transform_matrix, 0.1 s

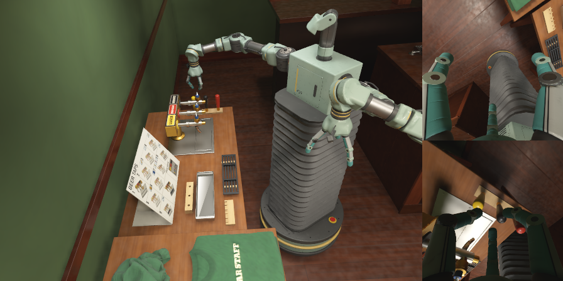R 321 -734 198, 0 0 -100, -90 44 0, 43, tips 0 -29 147, 25 15 147, -25 15 147. L 334 357 451, 0 0 -100, 84 -54 0, 142, tips 0 82 147, 71 -41 147, -71 -41 147. Base. Camera 1059 855 1204, -34 -68 -65, -86 51 -8
right matrix: -0.445 -0.896 -0.003 0.321 -0.896 0.445 0.003 -0.734 -0.002 0.004 -1.000 0.198; gripper: 0.043; thumb: 0.000 -0.029 0.147; index: 0.025 0.015 0.147; middle: -0.025 0.015 0.147
left matrix: 0.542 0.841 -0.002 0.334 0.841 -0.542 0.000 0.357 -0.001 -0.002 -1.000 0.451; gripper: 0.142; thumb: 0.000 0.082 0.147; index: 0.071 -0.041 0.147; middle: -0.071 -0.041 0.147
base: 0.000 0.000 0.000

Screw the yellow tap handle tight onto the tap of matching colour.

right matrix: -0.266 -0.964 -0.005 0.350 -0.964 0.266 0.004 -0.732 -0.002 0.006 -1.000 0.176; middle: -0.026 0.015 0.147
left matrix: 0.542 0.841 -0.003 0.334 0.841 -0.542 0.000 0.357 -0.002 -0.002 -1.000 0.450
